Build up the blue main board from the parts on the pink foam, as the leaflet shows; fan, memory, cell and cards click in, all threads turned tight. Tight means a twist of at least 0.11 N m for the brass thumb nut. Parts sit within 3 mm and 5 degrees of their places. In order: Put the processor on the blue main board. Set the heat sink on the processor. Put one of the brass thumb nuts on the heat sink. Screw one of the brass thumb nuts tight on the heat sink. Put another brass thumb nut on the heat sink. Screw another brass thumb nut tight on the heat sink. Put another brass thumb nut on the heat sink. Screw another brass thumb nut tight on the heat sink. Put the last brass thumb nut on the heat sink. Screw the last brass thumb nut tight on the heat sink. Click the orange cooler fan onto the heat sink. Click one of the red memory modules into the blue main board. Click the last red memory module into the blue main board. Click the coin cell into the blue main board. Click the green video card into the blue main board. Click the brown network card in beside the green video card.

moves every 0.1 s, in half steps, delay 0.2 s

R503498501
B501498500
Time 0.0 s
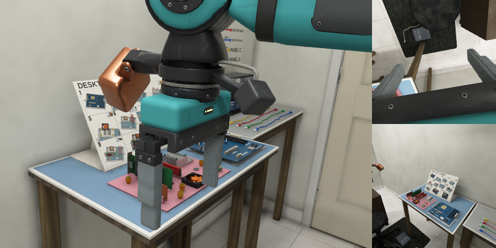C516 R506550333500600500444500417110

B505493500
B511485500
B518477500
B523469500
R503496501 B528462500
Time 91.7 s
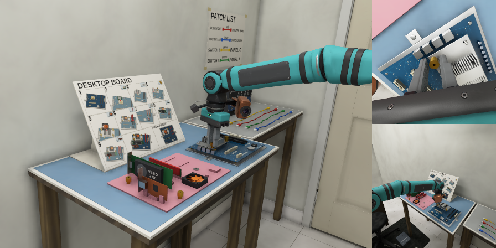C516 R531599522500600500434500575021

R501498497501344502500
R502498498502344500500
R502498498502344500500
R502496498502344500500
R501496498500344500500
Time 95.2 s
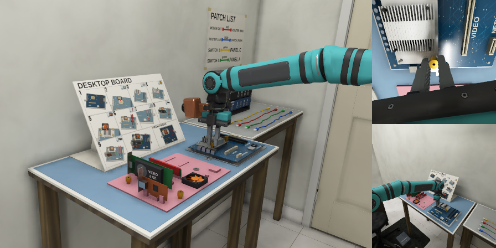C516 R531599522500600500587500450015

R501498498502656501500
R501498498502656501500
R500498498502656500500
R502498498502656500500
R502498498500656500500
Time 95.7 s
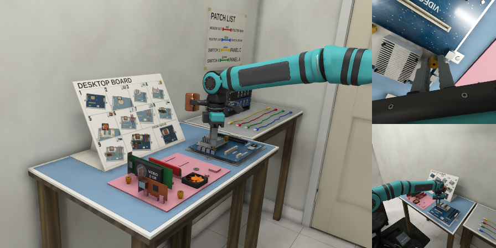C516 R531599522500600500492500400015

R501498497500656500500
R501498497500656500500
R500498497500656500500
R502498497500656500500
R501498496500656500500
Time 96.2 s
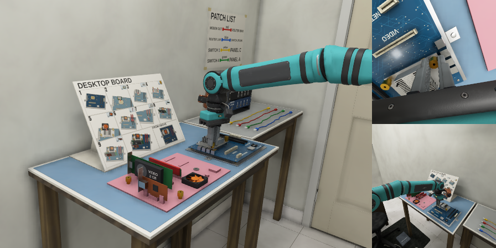C516 R531599522499600500416500445015

R500498498500656500500
R502498498498656500500
R501498498498656501500
R501498497498656501500
R500498497498656501500
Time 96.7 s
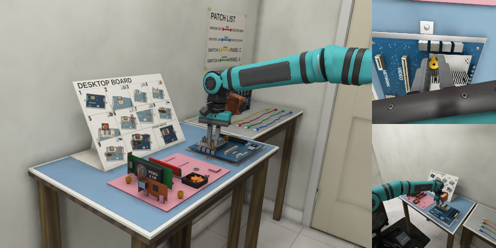C516 R532599522500600501410499543015

R500498497500656500500
R499498497500656500500
R501498498499656502500
R500498498500636502500
R500498498500594502500
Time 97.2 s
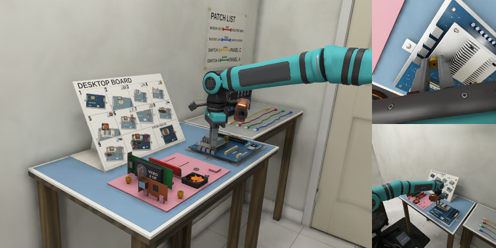C516 R532599522500600501499499600015

hold
hold
hold
hold
hold
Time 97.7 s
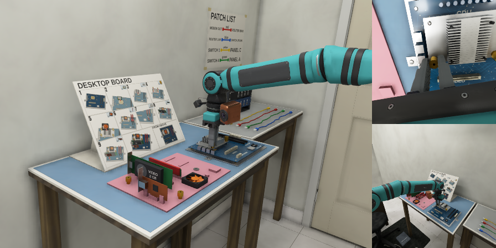C516 R532599522500600500548499588015

R501498497500456500510
R501498497500410500506
R501498497500370500500
R502496499500352500500
R502496500500346500500
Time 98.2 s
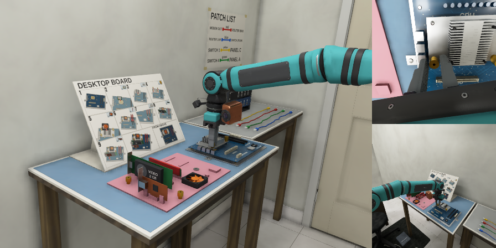C516 R531599522500600500526500597021

R500498498500344500500
R500498498500344500500
R501498498500344500500
R501496498500344500500
R502496499500344500500
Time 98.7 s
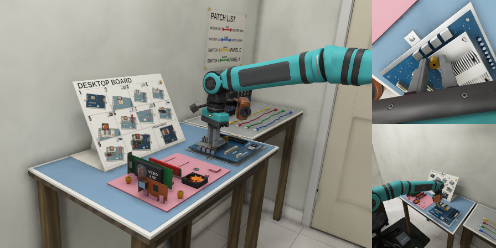C516 R531599522500600500433500574021

R501496497500344500500
R501498498502344501500
R502498498502344502500
R502498498502344502500
R501496498500344500500
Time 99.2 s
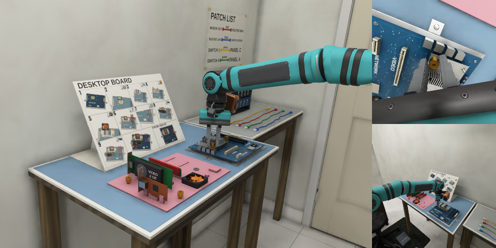C516 R532599522500600500402500481021

R501496498500344500500
R500498500500344500500
R502498499500344500500
R502498499500344500500
R501496498500344500500
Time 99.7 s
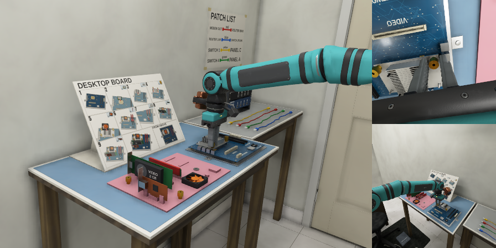C516 R532599522501600500464500407021

R500496498498344502500
R500496498498344502500
R501498498497344501500
R501498498500346500500
R501498499500346500500
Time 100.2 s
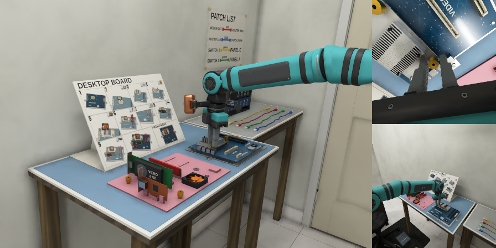C516 R532599522500600500561500421021

R502496499500344500500
R499496498500344500500
R500498498500344498500
R500498498500364498500
R500498498500408498500
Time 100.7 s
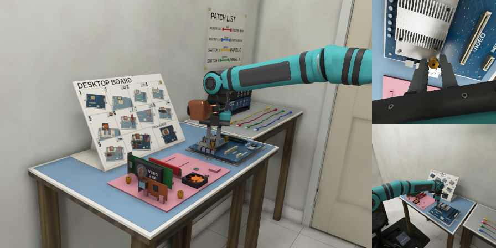C516 R532599522500600500600500500021

R501498498500450500500
hold
hold
hold
hold
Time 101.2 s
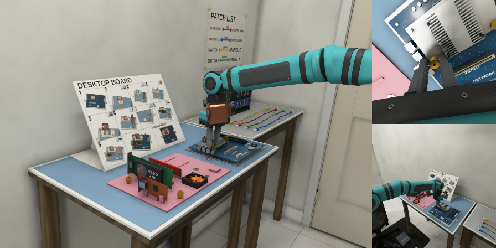C516 R531599522500600501582500557021

hold
R501496498500546500479
R503496500498590499500
R503496499498630499500
R501496498500648500500
R501496498500654500500
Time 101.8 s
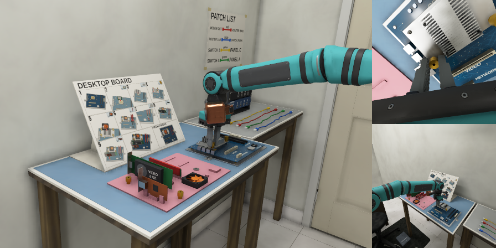C516 R532599522500600500593500536016

R502496498502656500500
R502496498502656500500
R502496499502656499500
R502496499502656499500
R501496499501656499500
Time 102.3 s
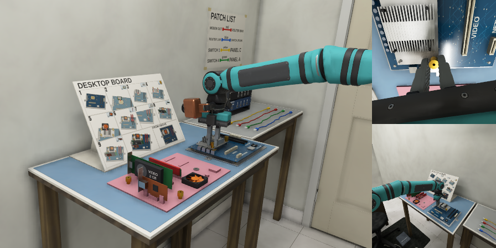C516 R531600522500600500586500449016

R501496498501656498500
R503496499501656498500
R502496498502656500500
R502496498502656500500
R502496498502656500500
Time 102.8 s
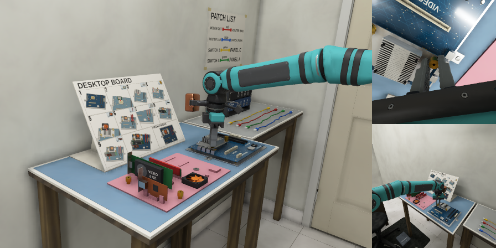C516 R531600522500600499492500400015

R501496497501656497500
R502496499501656497500
R501496499500656497500
R501496498500656500500
R501496498500656500500
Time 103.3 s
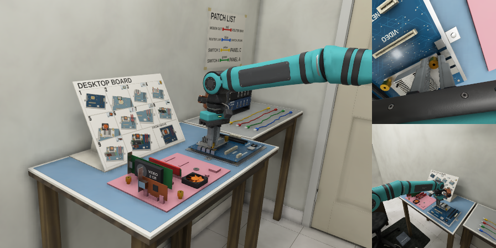C516 R531600522500600500411500455015

R502496498500656500500
R502496498500656500500
R501496498500656500500
R501496497500656500500
R500496497500656500500
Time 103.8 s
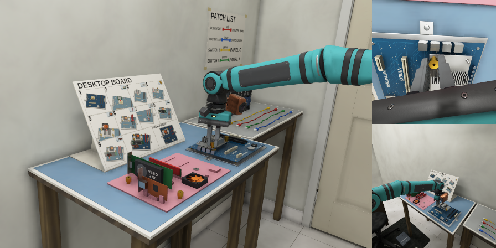C516 R532600522500600500415500552015

R501496498500656500500
R501496498500656500500
R501496498500656500500
R500496498500634500500
R502496498500592500500
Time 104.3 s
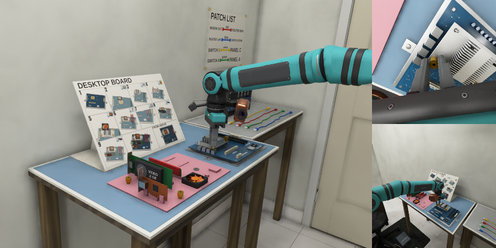C516 R532600522500600501489500599015

hold
hold
hold
hold
hold
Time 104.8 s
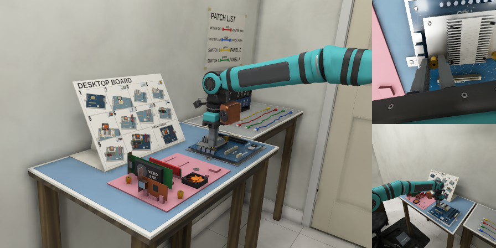C516 R532600522501600500547500588015

R501496497500456500510
R501496497498410501506
R501496497498370501500
R500496500500354500500
R500498500500348500500
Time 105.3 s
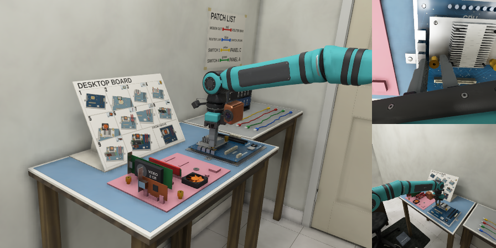C516 R532599522500600500516500599021

R500498500500346500500
R500498498500344500500
R501498498500344500500
R502496497502344501500
R501496499501344501500
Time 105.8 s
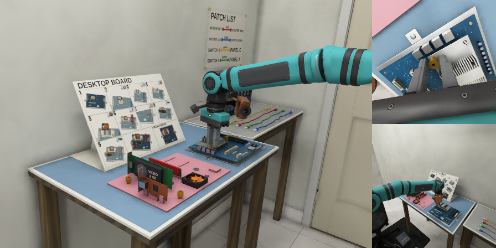C516 R531599522500600499426501567021

R501496497501344502500
R501496497500344500500
R502498498500344500500
R502498498500344500500
R501498498499344502500
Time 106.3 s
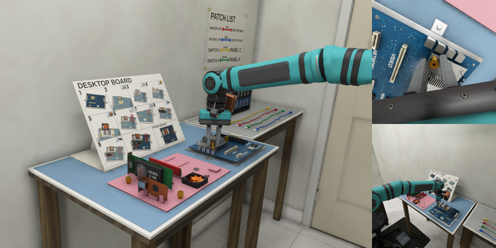C516 R532599522501600500404501472021

R501498498499344502500
R501496499499344501500
R502496499501344502500
R502496499501344502500
R500498498500344502500
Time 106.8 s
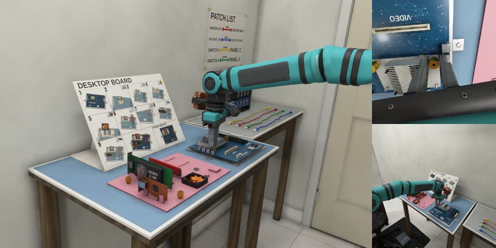C516 R532599522501600500474500403021

R500498498498344500500
R500498498498344500500
R501498498498344499500
R501496498499344502500
R501496499499344501500
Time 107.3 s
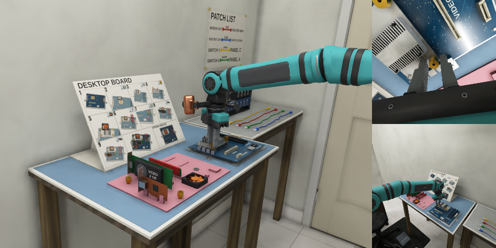C516 R532599522501600500561500421021

R502496499498344501500
R502498499500344500500
R500498498500344500500
R500498498500364500500
R500496498500408500500
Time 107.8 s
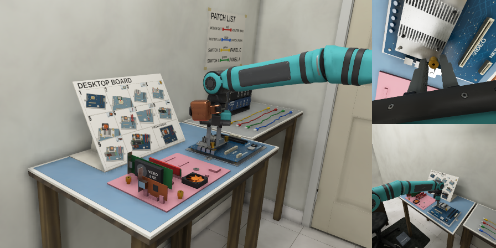C516 R532599522500600500599500510021

hold
hold
R501498498499494497500
hold
hold
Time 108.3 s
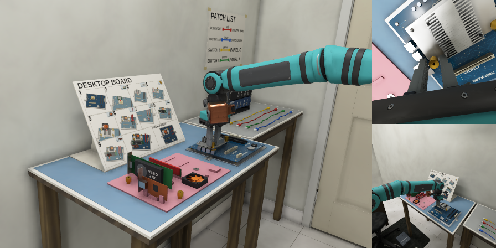C516 R532599522500600500582500557021

R501498498500500500500
R501496498502516501479
R501496498502550501500
R501496498502584501500
R501496498500608500500
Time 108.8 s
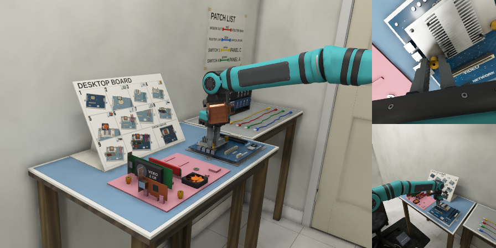C516 R532600522500600500586500552016

R501496498500618500500
R501496498500622500500
R500496498500624500500
R502496498500624500500
R502496498500624500500
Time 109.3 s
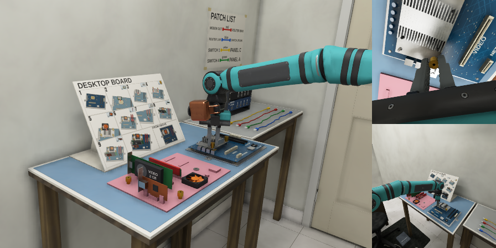C516 R532600522500600500598500480016

R502496499500624500500
R502496499500624500500
R502496499502624499500
R501496498501612498500
R501496498500590500500
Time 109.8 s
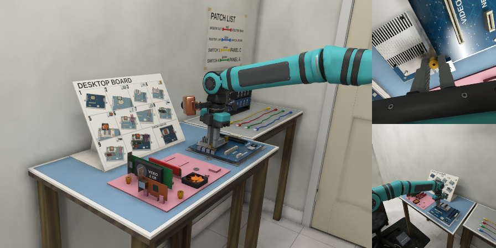C516 R532600522500600500553500415016

R501496498502568501500
R501496498502552501500
R500496498502544500500
R502496498500542500500
R502496498500552500500
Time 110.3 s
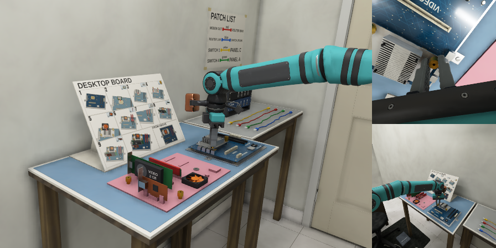C516 R532600522500600500508500400016

R502496498500576500500
R502496498500586500500
R502496498500580500500
R501496498500564500500
R501496497500550500500
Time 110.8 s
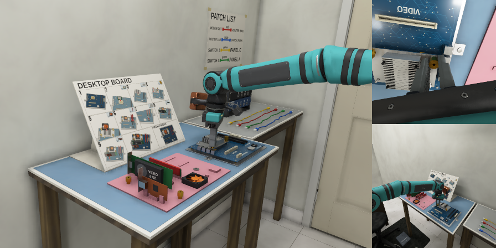C516 R532600522500600500464500407016

R501496497500544500500
R502496499500542500500
R502496499500552500500
R502496499500576500500
R502496499500588500500
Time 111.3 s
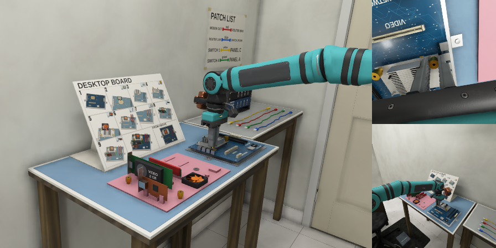C516 R532600522500600500437500422016

R501496499500580500500
R501496498501564498500
R501496498501550498500
R501496498500544500500
R501496498500542500500
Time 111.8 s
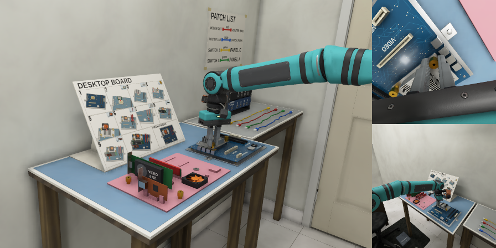C516 R532600522500600500410500457016

R501496498500542500500
R501496498500542500500
R500496498500542500500
R500496498500542500500
R502496498500542500500
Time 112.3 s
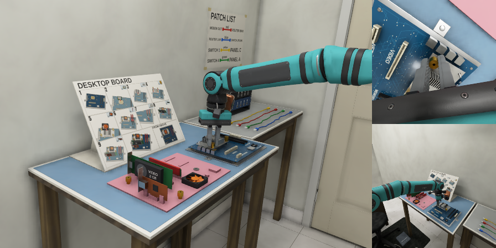C516 R532600522500600500401500483016

R502496498500542500500
R502496498500552500500
R502496498500574500500
R502496498500586500500
R502496498500580500500
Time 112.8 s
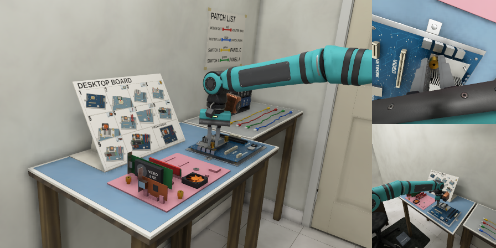C516 R532600522500600500402500517016

R501496497500564500500
R501498497500494500500
hold
hold
hold
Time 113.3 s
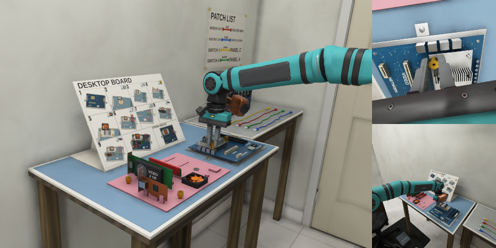C516 R532600522500600500410500543015

hold
R502498499500504500500
R502498499500514500500
R502498499500520500500
R502498499500524500500
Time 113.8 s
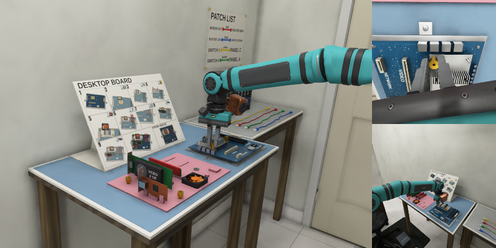C516 R532600522500600500408500539015

hold
R502498499500512500500
hold
hold
hold
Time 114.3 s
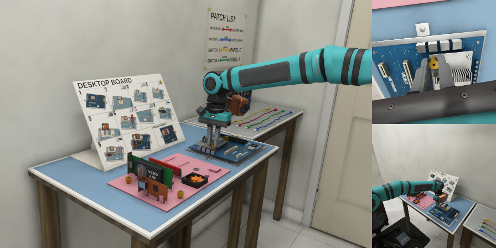C516 R532600522500600500412500548015

hold
R502498499500502500510
R502498499500502500506
hold
R501496497500500500500
R501488497
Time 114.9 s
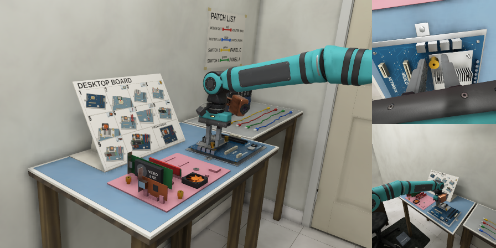C516 R532600522500600500413500549021

R501476497
R497460486500492500500
R490450465500480500500
R482454434500464500500
R472468402500446500500
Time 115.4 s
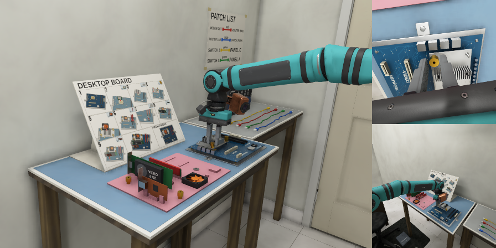C516 R531596522500600500412500547021

R467484379500434500500
R462492367500424500500
R461496361500422500500
R460498361500420500500
R460498359500420500500
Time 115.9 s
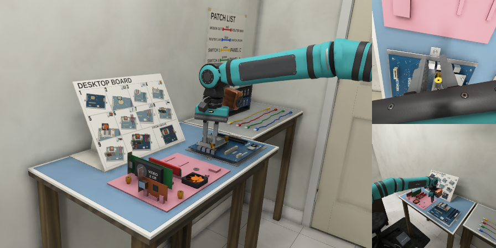C516 R527592505500600500402500517021

R460500359500420500500
R460498358500420500500
R462498358500422502500
R460500360497422501500
R462500360497422501500
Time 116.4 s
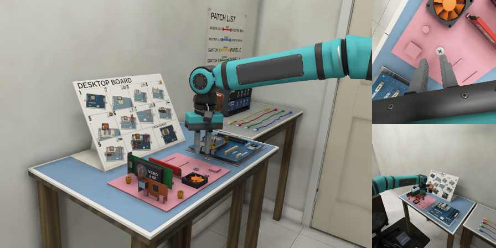C516 R518592476500600501408501461021

R460500361497420501500
R461498363499422502500
R464498372500426500500
R470498387500436500500
R477500411498450501500
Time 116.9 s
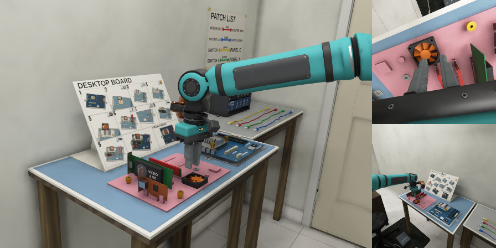C516 R510592450500600501439501420021

R484500436498464501500
R490498460498478501500
R495498478498488501500
hold
hold
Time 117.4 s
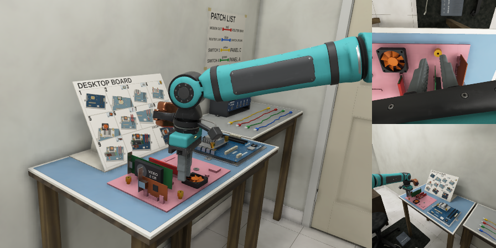C516 R506593436500600501465501406021

hold
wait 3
R505496502
hold
hold
hold
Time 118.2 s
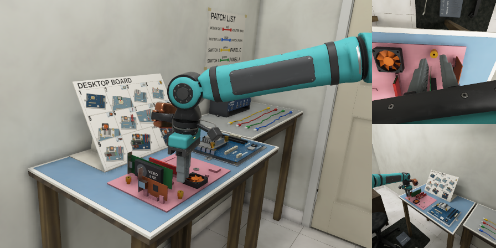C516 R506593435500600500466500406021

hold
R501508502500500500509
R499520503
R495536504
R495546504
R497548503
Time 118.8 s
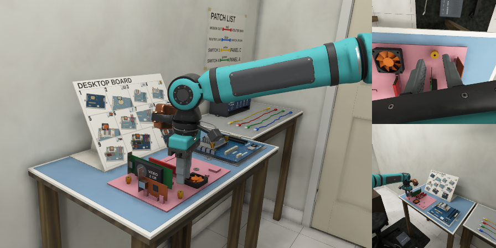C516 R505595435500600500466500406030

R499544503
R503536501
R503526501
hold
R502506499
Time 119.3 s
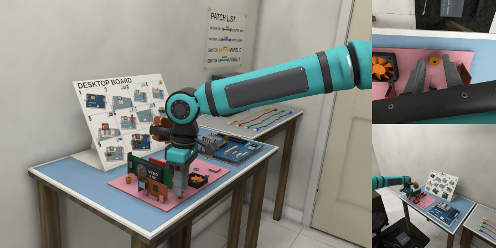C516 R505604436500600500466500406030

hold
hold
hold
hold
R503498501500500500470
hold
